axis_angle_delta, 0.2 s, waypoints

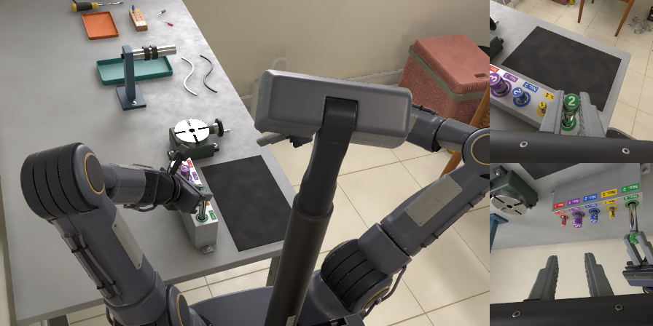R 453 -135 269, 35 70 -63, -93 33 -15, 31. L 380 25 182, 34 -69 -64, -90 -44 0, 17. Camera -427 268 1120, 66 -27 -70, -30 -95 9

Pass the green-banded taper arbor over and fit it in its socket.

right position: 0.0 0.1 0.0; rotation: 0.59 -0.80 0.12 0.1
left position: 0.0 0.0 -2.8; rotation: -0.45 -0.71 -0.54 0.8; gripper: 0.0
